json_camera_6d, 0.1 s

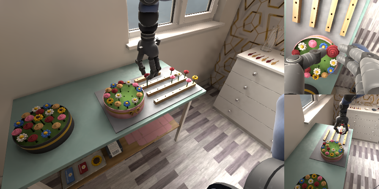R 25 -108 685, 0 73 68, 70 49 -53, 26, tips 0 -24 176, 15 24 178, -15 23 178. Base. Camera 596, 0 -74 -68
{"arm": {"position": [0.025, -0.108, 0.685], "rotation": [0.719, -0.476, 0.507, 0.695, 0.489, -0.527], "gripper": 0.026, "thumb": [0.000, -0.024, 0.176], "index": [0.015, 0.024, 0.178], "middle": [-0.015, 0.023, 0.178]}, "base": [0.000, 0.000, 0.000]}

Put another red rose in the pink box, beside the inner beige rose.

{"arm": {"position": [-0.029, -0.118, 0.694], "rotation": [0.718, -0.475, 0.509, 0.696, 0.490, -0.525], "gripper": 0.011, "thumb": [0.000, -0.011, 0.172], "index": [0.015, 0.012, 0.175], "middle": [-0.015, 0.011, 0.174]}, "base": [0.000, 0.000, 0.000]}
